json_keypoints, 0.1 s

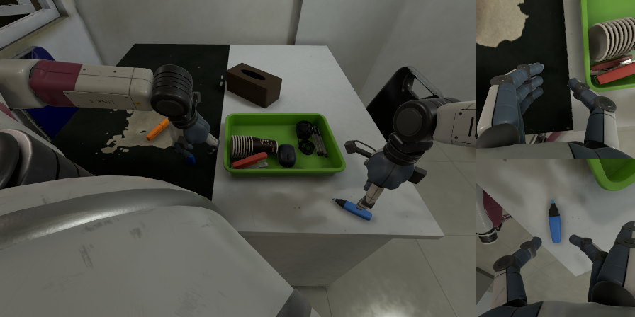R 602 50 78, 0 1 -100, 98 20 0, 45, tips 0 -33 145, 23 101 131, 0 30 146, -23 101 131. L 393 447 100, 25 20 -95, 56 -83 -2, 42, tips 0 30 145, 23 -29 146, 0 -29 147, -23 -29 147. Camera 173 57 539, 46 48 -75, 72 -69 0
{"right": {"points": [602.1, 49.1, 198.0, 569.9, 43.6, 78.0, 633.8, 56.7, 78.0], "thumb": [0.0, -32.6, 144.7], "index": [23.0, 100.9, 130.7], "middle": [0.0, 30.3, 146.2], "ring": [-23.0, 100.9, 130.7]}, "left": {"points": [362.3, 422.9, 213.9, 410.1, 421.2, 99.6, 375.4, 472.3, 101.0], "thumb": [0.0, 30.5, 145.0], "index": [23.0, -28.9, 146.5], "middle": [0.0, -28.9, 146.7], "ring": [-23.0, -28.9, 146.6]}}

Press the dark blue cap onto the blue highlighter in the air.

{"right": {"points": [601.9, 49.3, 198.6, 569.7, 43.2, 78.6, 633.6, 56.4, 78.5], "thumb": [0.0, -32.5, 144.4], "index": [23.0, 103.1, 129.3], "middle": [0.0, 30.7, 146.3], "ring": [-23.0, 103.1, 129.3]}, "left": {"points": [349.0, 447.7, 210.2, 399.5, 452.8, 97.1, 357.8, 498.8, 97.6], "thumb": [0.0, 30.2, 144.9], "index": [23.0, -28.4, 146.4], "middle": [0.0, -29.0, 146.7], "ring": [-23.0, -29.0, 146.6]}}
